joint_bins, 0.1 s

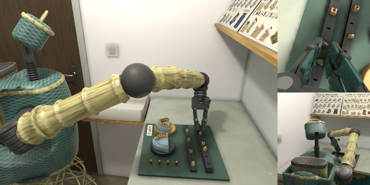R joints 118 7 54 74 -67 -95 149, 839 -27 72, -5 -47 -88, -99 11 0, 19. Torso joints 493. Base. Camera 555 -885 646, -2 91 -40, 100 0 -4

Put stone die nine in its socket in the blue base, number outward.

128 128 128 128 128 128 128 0 128 128 128 128
